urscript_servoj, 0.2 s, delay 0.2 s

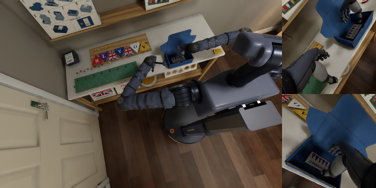R joints 73 20 -95 106 34 -83 90, 511 5 852, 0 0 -100, 100 2 0, 68, tips 15 5 125, 21 88 125, 4 88 125, -13 88 122, -28 91 108. L joints 28 70 -38 127 56 -62 26, 445 264 888, -4 2 -100, -91 41 5, 80, tips 15 0 125, 21 -94 126, 4 -94 125, -13 -95 122, -27 -95 107. Torso joints 679. Base. Camera -86 407 1806, 33 2 -94, -24 -97 -10
servoj([1.2710, 0.3501, -1.6533, 1.8451, 0.5952, -1.4514, 1.5767]) # right
rq_move(73) # right
set_thumb([0.015, 0.005, 0.125]) # right
set_index([0.021, 0.088, 0.125]) # right
set_middle([0.004, 0.088, 0.125]) # right
set_ring([-0.013, 0.088, 0.122]) # right
set_little([-0.028, 0.091, 0.108]) # right
servoj([0.4805, 1.2244, -0.6686, 2.2216, 0.9740, -1.0878, 0.4586]) # left
rq_move(44) # left
set_thumb([0.015, 0.000, 0.125]) # left
set_index([0.021, -0.094, 0.126]) # left
set_middle([0.004, -0.094, 0.125]) # left
set_ring([-0.013, -0.095, 0.122]) # left
set_little([-0.027, -0.095, 0.107]) # left
set_torso([0.679])
set_base([0.000, 0.000, 0.0000])

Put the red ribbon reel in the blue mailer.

servoj([1.3120, 0.6838, -1.6679, 2.0179, 0.6324, -1.2602, 1.3972]) # right
rq_move(72) # right
set_index([0.021, 0.089, 0.125]) # right
set_ring([-0.013, 0.089, 0.122]) # right
set_little([-0.028, 0.090, 0.108]) # right
servoj([0.4785, 1.2272, -0.6681, 2.2209, 0.9753, -1.0837, 0.4575]) # left
set_thumb([0.014, 0.000, 0.124]) # left
set_index([0.021, -0.095, 0.126]) # left
set_middle([0.004, -0.094, 0.126]) # left
set_little([-0.027, -0.096, 0.106]) # left
set_base([0.000, 0.000, -0.0002])
